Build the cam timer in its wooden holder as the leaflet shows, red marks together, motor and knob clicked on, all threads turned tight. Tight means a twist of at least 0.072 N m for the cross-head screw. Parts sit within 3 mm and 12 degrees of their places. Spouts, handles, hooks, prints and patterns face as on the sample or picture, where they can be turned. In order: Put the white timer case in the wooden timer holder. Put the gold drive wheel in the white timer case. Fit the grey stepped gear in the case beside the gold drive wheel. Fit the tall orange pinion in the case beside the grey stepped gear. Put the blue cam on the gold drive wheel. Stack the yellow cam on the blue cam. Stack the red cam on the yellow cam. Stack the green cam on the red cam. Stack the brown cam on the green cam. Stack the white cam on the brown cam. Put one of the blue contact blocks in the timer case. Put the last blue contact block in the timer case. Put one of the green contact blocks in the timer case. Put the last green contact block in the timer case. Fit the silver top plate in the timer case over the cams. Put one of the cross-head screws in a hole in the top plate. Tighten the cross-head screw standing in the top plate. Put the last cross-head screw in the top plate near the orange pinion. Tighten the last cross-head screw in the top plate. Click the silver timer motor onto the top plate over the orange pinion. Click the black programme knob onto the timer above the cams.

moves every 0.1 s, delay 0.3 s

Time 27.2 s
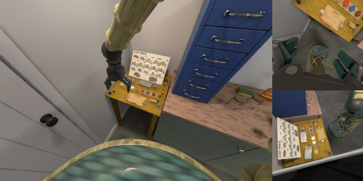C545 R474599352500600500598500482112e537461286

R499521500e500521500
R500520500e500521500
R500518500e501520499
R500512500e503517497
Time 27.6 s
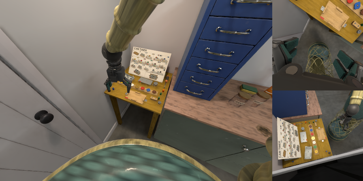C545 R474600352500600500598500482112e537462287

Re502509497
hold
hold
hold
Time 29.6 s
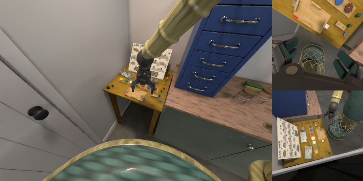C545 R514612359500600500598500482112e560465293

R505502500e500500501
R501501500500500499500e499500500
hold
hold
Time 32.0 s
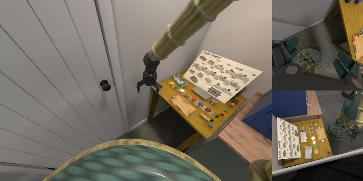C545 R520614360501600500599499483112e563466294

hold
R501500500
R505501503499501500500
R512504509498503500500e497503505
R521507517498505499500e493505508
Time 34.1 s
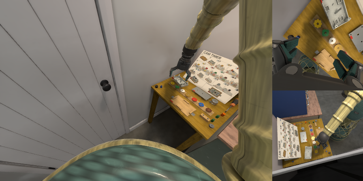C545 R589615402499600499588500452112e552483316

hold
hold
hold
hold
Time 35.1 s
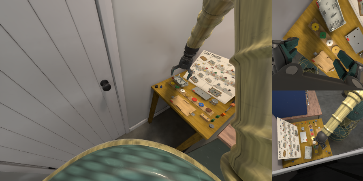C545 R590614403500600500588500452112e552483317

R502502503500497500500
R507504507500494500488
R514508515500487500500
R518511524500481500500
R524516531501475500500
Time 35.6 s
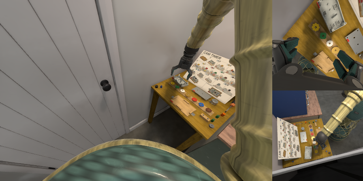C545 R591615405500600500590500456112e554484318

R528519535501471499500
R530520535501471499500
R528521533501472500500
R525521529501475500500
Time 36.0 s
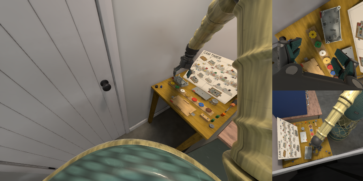C545 R602623419500600500600500496100e569493325

R520521524501480500500
R512518516501487499500
R504514507
R499507501
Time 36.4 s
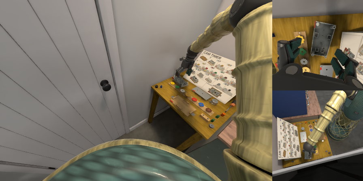C545 R612631430500600500596500527100e583508333

R499501499501500500500
hold
R500500500500500500500
hold
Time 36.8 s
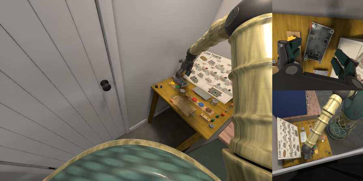C545 R613634432501600501595499532100e585511335

hold
R499499500
hold
R499500500
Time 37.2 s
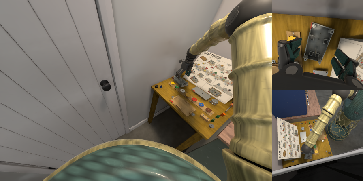C545 R613634432501600500595499532100e585511335

R500503500
R500508500
R500515500
R499521500
R500522499
R500520499e498512507
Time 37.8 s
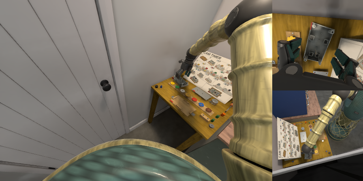C545 R613638432501600500595499532100e585513336

R500515499
R499510500500500500500
R499505500
R500502500
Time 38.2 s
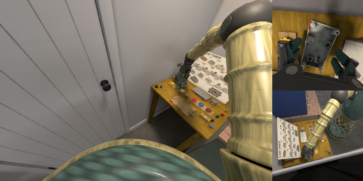C545 R613647431501600500595499532100e585518338

hold
R500499500500500500475
R499499500
hold
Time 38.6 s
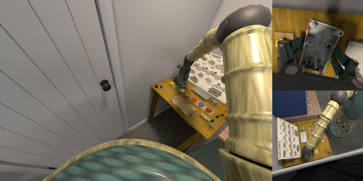C545 R613648431500600500595500532100e585519339

hold
hold
hold
R500498500
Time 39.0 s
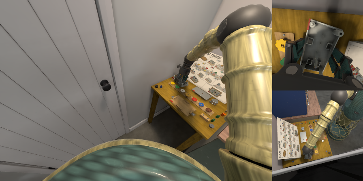C545 R613648431500600500595500532084e585519339

R500493500
R499486496
R497478488500499500500
R493477476500498500500
R490481463500497500500
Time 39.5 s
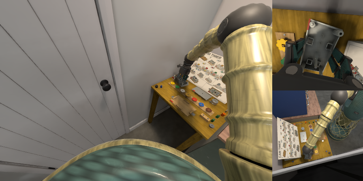C545 R613644430500600500595500532084e585516338

R487488454499496500500
R486492450499496500500
R486495449499495500500
R487497449499495501500
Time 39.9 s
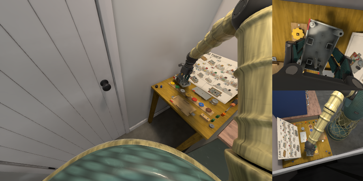C545 R608637414501600501593499536084e583501329

R488498450499496501500
R488499451499496500500
R487499453499496500500
R487500454499496500500
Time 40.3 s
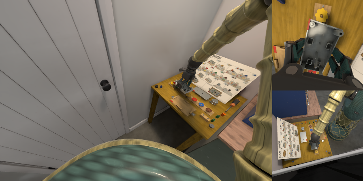C545 R603636392500600501590499543084e583488318

R489501456499496500500
R490502458499496500500e496485485
R490503462499497500500e496488487
R490504466499497500500e498491490
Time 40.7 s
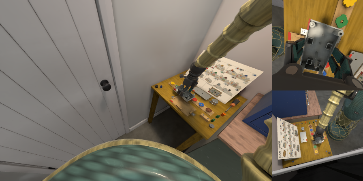C545 R597637373501600500588499548084e582480309

R492506473e500495494
R496508484e501500500
R498508494500499500500e501503503
Re501502502
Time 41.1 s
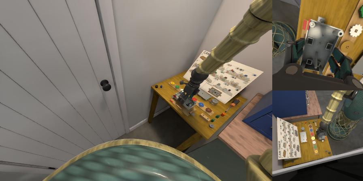C545 R594639360501600500586499551084e581476305

hold
hold
hold
hold
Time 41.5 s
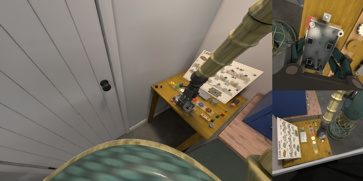C545 R594641359501600500585499552084e581476305

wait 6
R501503499
R501507499
R500509500
R500508501
R500506500
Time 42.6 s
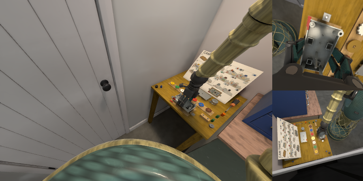C545 R594643358501600500585499552084e582477306

R500505500
R500504500
hold
R500500500500500500500
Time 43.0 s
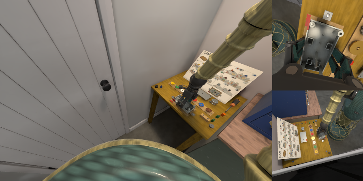C545 R594646359501600500585499552084e582479309

hold
R500500500500500500510
R500500500500500500508
hold
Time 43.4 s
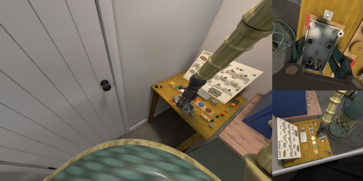C545 R594646359500600500585500552084e582480309

hold
R499499500
R499494500
R499488500
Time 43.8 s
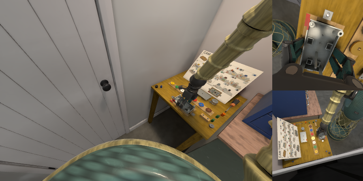C545 R594646359500600500585500552092e583480309

R499476499
R501467502500500500465
R510465510496500498500e484487487
R520471521491500495500e477498504
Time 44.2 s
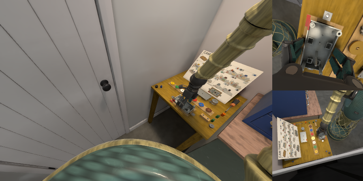C545 R594643358500600500585500552092e581476305

R529484531487500492500e477513524
R535496535485500491500e479527539
R534507534486500491500
R530515530488500492500
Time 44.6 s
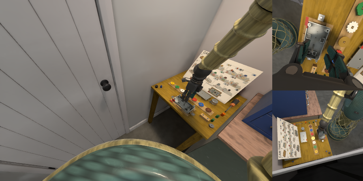C545 R600629365505600492585500552057e574475306

R521523522491500494500
R512527514495500496500
R505524506498499497500
R501516502
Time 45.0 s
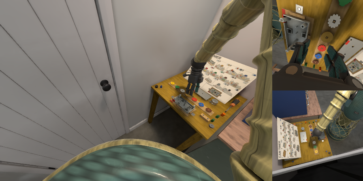C545 R613633378516595472586501552057e571490323

R500507500
hold
hold
hold
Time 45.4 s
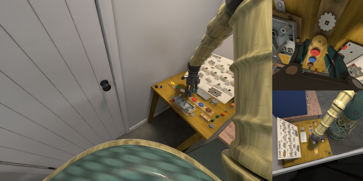C545 R616641381519593469585500552057e570497328

R500500499
hold
hold
hold
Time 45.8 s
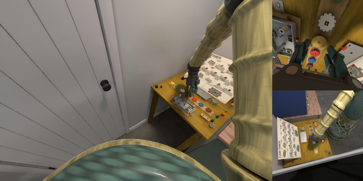C545 R616641380519593470585499552057e570496328

R500503500
R500506499
R500507499500501500500
R500506499
hold
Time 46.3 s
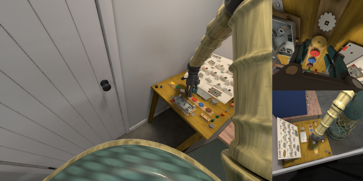C545 R616642380519593470585500552057e570497329

R500501500
R499500500500500500485
hold
hold
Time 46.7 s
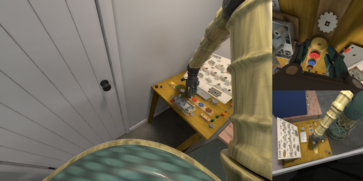C545 R616645380519593469586500552057e570498329

hold
R500498500
R500494500500500500494
R500487499
R497477496
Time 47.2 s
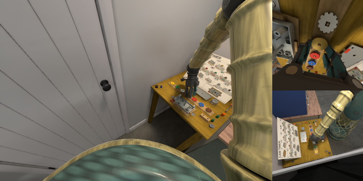C545 R616645380519593469586500552046e570498329

R492468490
R484466479
R477470468
R472478462
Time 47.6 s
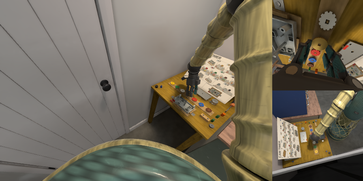C545 R615638379519593469586500552046e568492324

R471486460
R473493463
R477499469
R486505480
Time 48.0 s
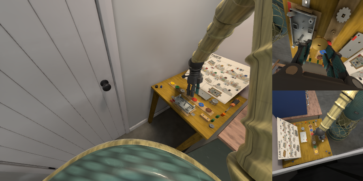C545 R603626363520593470585499552046e559479312

R494508491
R498506498e498503504
Re498502502
R499500501
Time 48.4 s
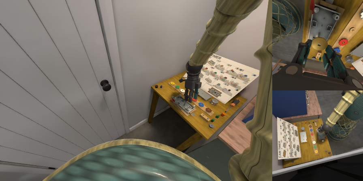C545 R597627354519593469586499552046e555476309

hold
R500500500
hold
hold
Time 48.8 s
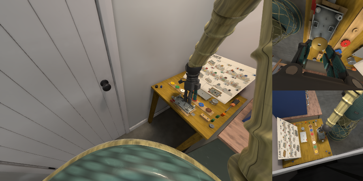C545 R597628354519593469586500552046e555476310

hold
hold
R501503498
R502508497501500500500
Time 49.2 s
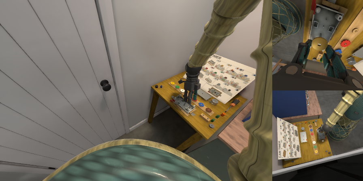C545 R597628354519593469586500552046e555476309

R501514498
R500518500
R500516500
R500512500
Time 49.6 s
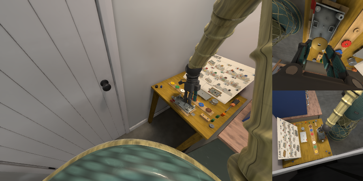C545 R597631353519593470586499552046e555477311

R500511500
R499513500
R499515500
R500514500
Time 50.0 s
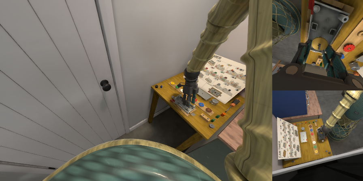C545 R597638353519593470586499552046e556481315

R500510500
R500506500
R500503499
hold
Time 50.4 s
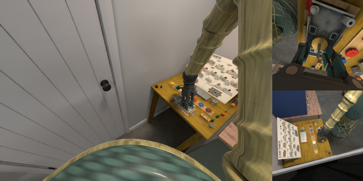C545 R597644353519593470586499552046e557485319

R499500500
hold
R500500500
hold
R500499500500500500510
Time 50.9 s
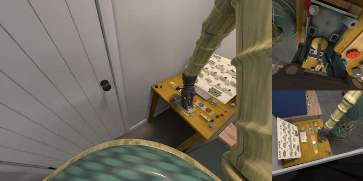C545 R597644353519593470586499552046e557486320

R500499500500500500505
hold
hold
hold
hold
